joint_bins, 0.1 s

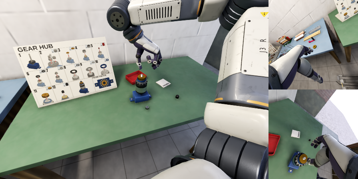R joints 147 43 -137 104 112 -115 154, 442 -352 1053, 0 0 -100, -43 -90 0, 47, tips 15 16 124, 24 78 126, 6 78 125, -10 40 66, -21 39 60. L joints -49 82 95 110 93 -98 13, 376 499 1090, 0 0 -100, -100 0 0, 96, tips 15 12 123, 21 -106 124, 4 -106 125, -13 -107 122, -28 -104 102. Torso joints 573. Base. Head -36 41. Camera 119 -49 1293, 62 -44 -65, -58 -81 0

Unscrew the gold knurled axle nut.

122 128 127 132 126 135 133 125 128 128 128 128 128 128 128 128 128 128 128 128 128 128 128 128 128 128 129 128 128 129 255 128 128 128 128 128 128 128 128 128 128 128 128 128 128 128 128 128 128 128 128 128
